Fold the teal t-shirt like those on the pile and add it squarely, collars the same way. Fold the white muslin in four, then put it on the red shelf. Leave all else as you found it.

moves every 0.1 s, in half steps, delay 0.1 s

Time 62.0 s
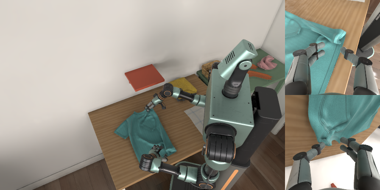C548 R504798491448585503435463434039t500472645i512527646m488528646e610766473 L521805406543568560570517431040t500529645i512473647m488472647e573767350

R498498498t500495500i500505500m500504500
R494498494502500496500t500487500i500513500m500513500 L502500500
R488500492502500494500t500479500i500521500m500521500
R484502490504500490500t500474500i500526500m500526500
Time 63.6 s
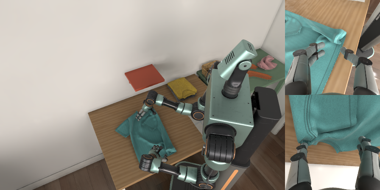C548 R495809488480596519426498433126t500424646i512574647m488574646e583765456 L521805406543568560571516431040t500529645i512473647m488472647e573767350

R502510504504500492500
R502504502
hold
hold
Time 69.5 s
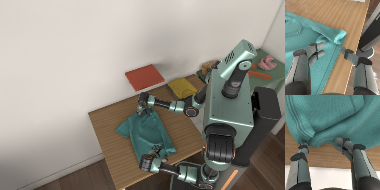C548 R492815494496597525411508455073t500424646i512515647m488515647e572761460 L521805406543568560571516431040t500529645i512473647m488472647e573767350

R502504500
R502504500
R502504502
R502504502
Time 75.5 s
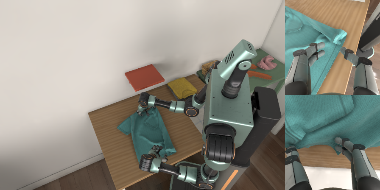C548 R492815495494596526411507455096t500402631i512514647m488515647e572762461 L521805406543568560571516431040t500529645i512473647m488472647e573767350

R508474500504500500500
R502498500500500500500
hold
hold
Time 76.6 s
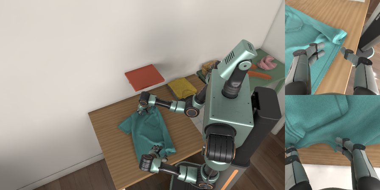C548 R492813496494596527411507455096t500401631i512514647m488515647e573762460 L521805406543568560571516431040t500529645i512473647m488472647e573767350

R522490507t500533512m500506500
R520496507498502500500t500522504
R518496504t500517501
R518492504498502500500t500520500
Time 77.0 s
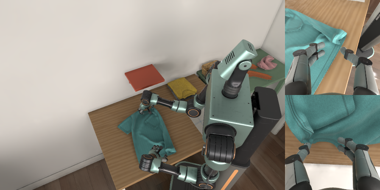C548 R496811497494596527411507456068t500435645i512521647m488521647e576763461 L521805406543568560571517431040t500529645i512473647m488472647e573767350

R518494504t500520500
R518498506500502500500t500516500
R518502506498502500500t500512500
R516504506498504502500t500512500
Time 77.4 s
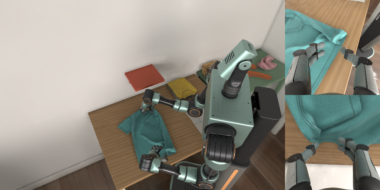C548 R499811498494596526410506457047t500457646i512521647m488521647e579764462 L521805406543568560571516431040t500529645i512473647m488472647e573767350

R516504504t500512500
R516504504t500512500
R516502504498502500500t500503499i500497499m500497499
R514500504t500512496i500487496m500487496
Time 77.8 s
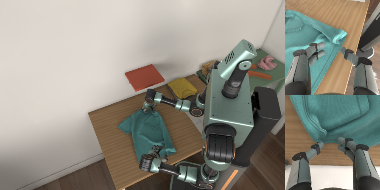C548 R503812499494597525409505458033t500471646i512521647m488521647e582765464 L521805406543568560571516431040t500529645i512473647m488472647e573767350

R508502502t500503500i500499500m500499500
R502502500t500512497i500493498m500494498
R500500498t500499502i500507502m500507502
Rt500500501
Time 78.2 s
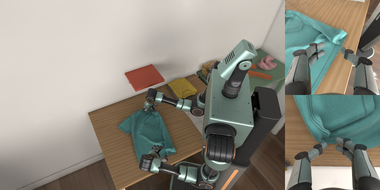C548 R504813500494597524409505459020t500478644i512516645m488516645e584765465 L521805406543568560571516431040t500529645i512473647m488472647e573767350

Rt500497502
hold
hold
hold
hold
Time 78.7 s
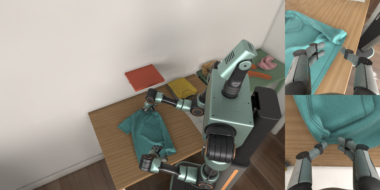C548 R504813500494597524409505459026t500478645i512521647m488521646e584765465 L521805406543568560571516431040t500529645i512473647m488472647e573767350

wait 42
R502504498
R502510494
R504514492
R504512494
hold
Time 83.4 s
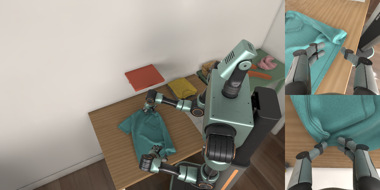C548 R504815499494597524409505459026t500478645i512521647m488521646e584765464 L521805406543568560571516431040t500529645i512473647m488472647e573767350

hold
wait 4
R504498500
hold
R502498500
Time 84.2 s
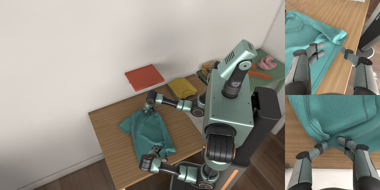C548 R504815499494597524409505459026t500478645i512521647m488521646e584765463 L521805406543568560571516431040t500529645i512473647m488472647e573767350

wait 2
R502500500
R502504502
R502506502
R500506500
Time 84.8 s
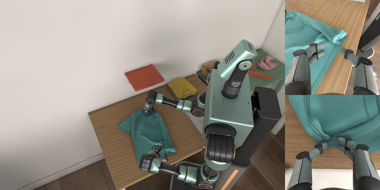C548 R505816499494597524409505459026t500478645i512521647m488521646e584765464 L521805406543568560571516431040t500529645i512473647m488472647e573767350

R500506500
R502508502
R502508502i500502501
R502508502
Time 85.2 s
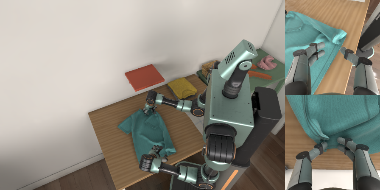C548 R504817499494597524409505459025t500478645i512520646m488521646e584765464 L521805406543568560571517431040t500529645i512473647m488472647e573767350

R502510502t500499500
Ri500503502
R504510502i500504502
hold
Ri500505503
Ri500506503
Rt500501500
Ri500507503
hold
Rt500480500
Rt500469501
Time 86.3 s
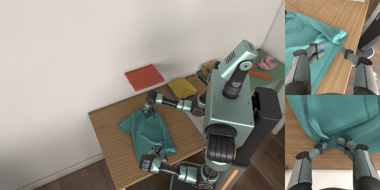C548 R504817499494597524409504459025t500478645i512519646m488521646e584765464 L521805405543568560571517431040t500529645i512473647m488472647e573767350

Rt500478502
Rt500487502
Rt500493502
Rt500492501
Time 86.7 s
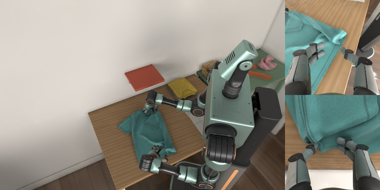C548 R504817499494597524409504459050t500453647i512519646m488521646e584765464 L521805406543568560571517431040t500529645i512473647m488472647e573767350

Rt500491501
Rt500491500
Rt500491500
Rt500491499
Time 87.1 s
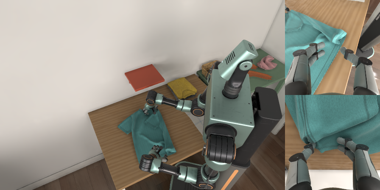C548 R504817499493597524409504459059t500444649i512519646m488521646e584765464 L521805406543568560571517431040t500529645i512473647m488472647e573767350

Rt500491499
Rt500491498
Rt500491498
Rt500491498
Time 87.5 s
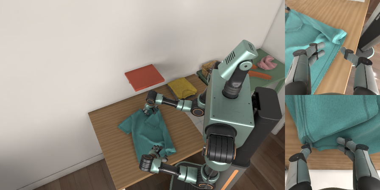C548 R504817499493597524409504459068t500434648i512519646m488521646e584765464 L521805406543568560571517431040t500529645i512473647m488472647e573767350

Rt500492498
Rt500493498
hold
hold
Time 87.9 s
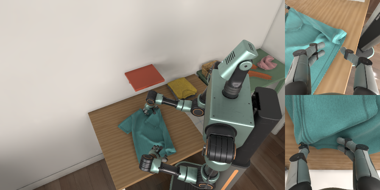C548 R504817499493597524409504459077t500425646i512519645m488521646e584765464 L521805406543568560571517431040t500529645i512473647m488472647e573767350

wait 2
Rt500488494
Rt500480488
hold
Rt500488491
R506510502
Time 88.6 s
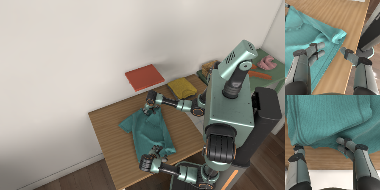C548 R504817499493597524409504459088t500413640i512517645m488521646e584765464 L521805406543568560571517431040t500529645i512473647m488472647e573767350

hold
hold
Rt500495498
Rt500496498
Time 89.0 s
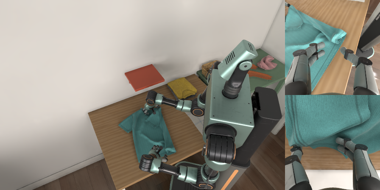C548 R504817499493597524409504459089t500412638i512516645m488521646e584765464 L521805406543568560571517431040t500529645i512473647m488472647e573767350

Rt500495497
Rt500493495
hold
Rt500492495
R502498500500500500500
R502496500500500498500
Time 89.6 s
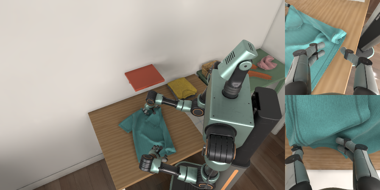C548 R504817499493597524409504459089t500412639i512516645m488521646e584765464 L521805406543568560571517431040t500529645i512473647m488472647e573767350

R500494500t500495496
R498488498
R498484496
Rt500497498
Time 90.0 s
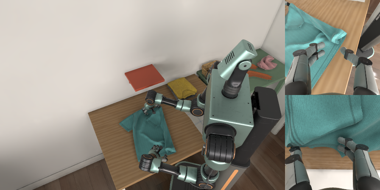C548 R503816499494597524409505459097t500407636i512523648m488521646e583765464 L521805406543568560571516431040t500529645i512473647m488472647e573767350

hold
R500498500
hold
Rt500501500
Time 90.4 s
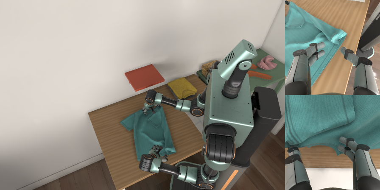C548 R503815499494597524409505459101t500405634i512525648m488521646e583765464 L521805406543568560571516431040t500529645i512473647m488472647e573767350

R506496500t500521510i500490498m500495500
R514492504t500532511
R522488507
R524486507t500523503m500497500
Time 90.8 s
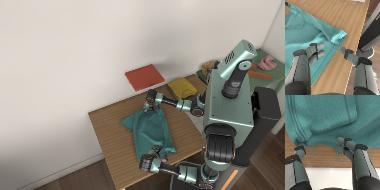C548 R504814499494597524409505459074t500427644i512518647m488517647e584765464 L521805406543568560571516431040t500529645i512473647m488472647e573767350

R524488507t500521501
R524492509t500522500
R522496511t500519500
R522498511t500514500
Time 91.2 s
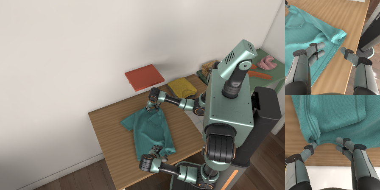C548 R509812501494597524409505459046t500453645i512516646m488515647e588766466 L521805406543568560571516431040t500529645i512473647m488472647e573767350

R522500511t500512500
R524500509t500512500
R522498509t500512500
R522500511t500512500
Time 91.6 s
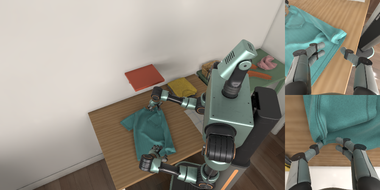C548 R514812503494597524409504459031t500468645i512516646m488515647e593766469 L521805406543568560571516431040t500529645i512473647m488472647e573767350

R522500509t500512500
R522500509500500502500t500504500i500498500m500498500
R518500508t500513495i500486496m500486496
Rt500504500i500499500m500501500
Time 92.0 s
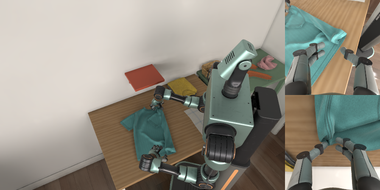C548 R518812505493597524409504459019t500479645i512515646m488514647e598767472 L521805406543568560571516431040t500529645i512473647m488472647e573767350

Rt500510497i500495498m500494498
Rt500516494i500491496m500490496
Rt500517493i500488495m500487495
Rt500508498i500493498m500493498
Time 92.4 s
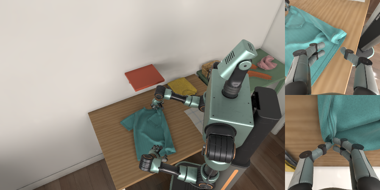C548 R518812506493597524409504459000t500493641i512506643m488505643e599767473 L521805406543568560571516431040t500529645i512473647m488472647e573767350

Rt500499502i500499501m500499501
Rt500496503i500502502m500501502
Rt500496502m500501501
Rt500496502i500501501m500501501
Ri500501501
Rt500497501i500502501m500501501
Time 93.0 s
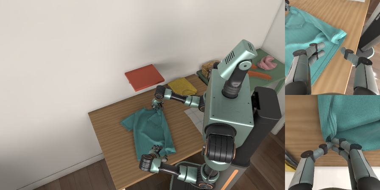C548 R518812506493597524409504459000t500491643i512505645m488504645e599767472 L521805406543568560571516431040t500529645i512473647m488472647e573767350

Rt500498501m500502501
R502502498t500498501
R502510498t500498501i500501501
R504516498t500497501i500507501m500507501
R504516498t500495501i500509501m500509501
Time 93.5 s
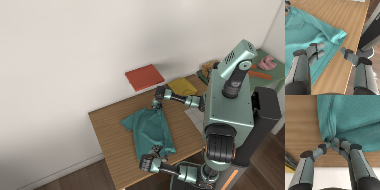C548 R518814506493597524409504459001t500488645i512507646m488506646e599767472 L521805406543568560571516431040t500529645i512473647m488472647e573767350

R502514498
R502506498
hold
hold
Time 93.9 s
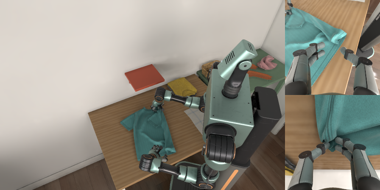C548 R519816505493597524409504459014t500484645i512515646m488514647e599767472 L521805406543568560571516431040t500529645i512473647m488472647e573767350

hold
R500500500
R500506502
R500510502
R502512502
R504514502
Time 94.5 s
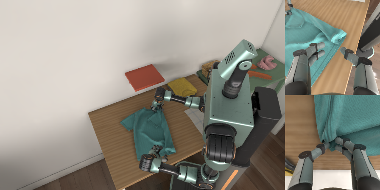C548 R518817506493597524409503459014t500484645i512514645m488515647e599767472 L521805406543568560571517431040t500529645i512473647m488472647e573767350

R504514504i500502502
R504516504i500503503
R506518504
R506518504i500505504
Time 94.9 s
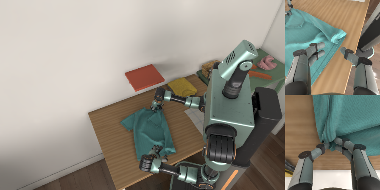C548 R518817505492597524409503459013t500483645i512512644m488515647e599767472 L521805405543568560571517431040t500529645i512473647m488472647e573767350

R508520506i500506504
Rt500501500i500507505
Ri500508505
Ri500509506
R506522504i500510506
Ri500511506
Ri500512506
R508522506i500513506
Rt500481500
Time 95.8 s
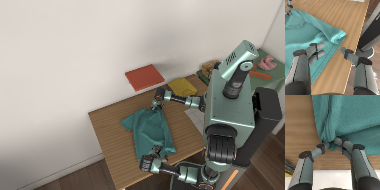C548 R518817506492597523409502459012t500484645i512511645m488515647e599767472 L521805405543568560570517431040t500529645i512473647m488472647e573767350

Rt500471502
Rt500469502
Rt500472500
Rt500479499
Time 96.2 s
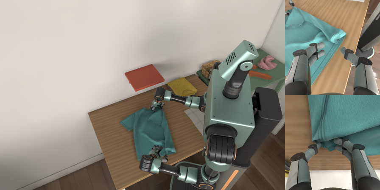C548 R518817506492597523409502459038t500458647i512511645m488515647e599767473 L521805405543568560571517431040t500529645i512473647m488472647e573767350

Rt500482498
Rt500486499
Rt500487499
Rt500487499
Rt500488498
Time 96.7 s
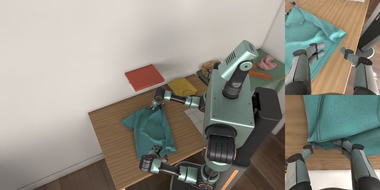C548 R517817506492597523409502459051t500443648i512508644m488515647e599767473 L521805405543568560571517431040t500529645i512473647m488472647e573767350

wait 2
Rt500495498
Rt500493500
Rt500487498
Rt500480495
Rt500474491
Rt500475491
hold
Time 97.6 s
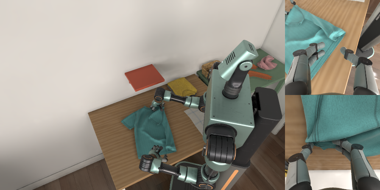C548 R517818506492597524409502459055t500438648i512506643m488515647e598767472 L521805405543568560571517431040t500529645i512473647m488472647e573767350

Rt500481492
Rt500481493
Rt500482493
hold
Rt500481492
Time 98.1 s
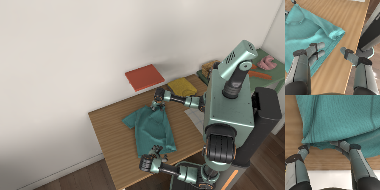C548 R517818506492597524409503459061t500429646i512500641m488515647e598767472 L521805405543568560571517431040t500529645i512473647m488472647e573767350

hold
Rt500481491
Rt500480491
Rt500480490
hold
Rt500479489
Rt500480489
hold
Rt500479487
Rt500481489
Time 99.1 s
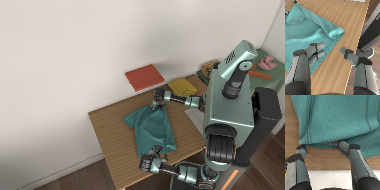C548 R517818506492597524409503459065t500424644i512499641m488514646e598767472 L521805405543568560571517431040t500529645i512473647m488472647e573767350

Rt500482490
hold
Rt500489494i500513506m500503500
Rt500511502i500517505m500513500
Rt500516504m500512499
Rt500517503m500513499
Rt500517501i500519506m500515499
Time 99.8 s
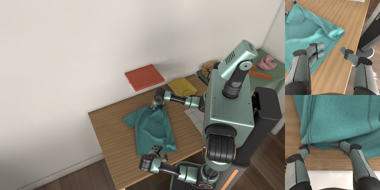C548 R518818507493597524409504459060t500434647i512502640m488521645e599767472 L521805406543568560570517431040t500529645i512473647m488472647e573767350

Rt500516500i500520506m500506501
Rt500516499i500520506m500500502
Rt500514498i500519506m500495502
Rt500510499m500493502
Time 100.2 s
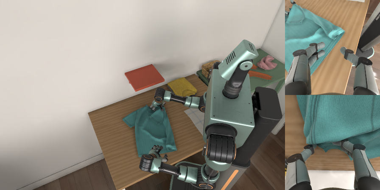C548 R518818507494597524409504459051t500450646i512508641m488528646e598767472 L521805406543568560570517431040t500529645i512473647m488472647e573767350

Rm500491502
Rm500490502
Rm500490500
hold
